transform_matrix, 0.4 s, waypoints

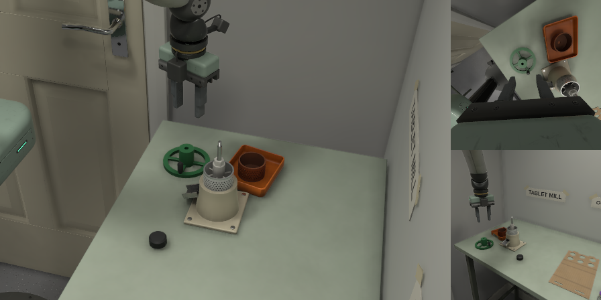R 483 192 155, 0 0 -100, 93 -38 0, 44. Camera 770 -739 806, -17 77 -62, 97 25 4
matrix: 0.378 0.926 -0.001 0.483 0.926 -0.378 -0.002 0.192 -0.003 0.000 -1.000 0.155; gripper: 0.044

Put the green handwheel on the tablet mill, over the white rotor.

matrix: 0.120 0.993 0.004 0.474 0.993 -0.120 0.001 0.201 0.001 0.003 -1.000 0.055
